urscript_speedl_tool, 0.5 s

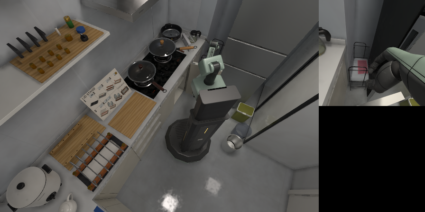R 536 1198 1405, -22 93 30, 82 1 57, 20, tips 19 37 149, 27 75 150, 5 75 150, -16 77 146. Base. Camera 2106, -3 87 50, 100 3 0

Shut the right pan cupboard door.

speedl(in_tool([-0.163, 0.081, 0.155, -0.11, -0.01, 0.46]), a=5)
rq_move(210)
set_thumb([0.000, 0.000, 0.000])
set_index([0.000, 0.000, 0.000])
set_middle([0.000, 0.000, 0.000])
set_ring([0.000, 0.000, 0.000])
set_base([0.000, 0.000, 0.000])
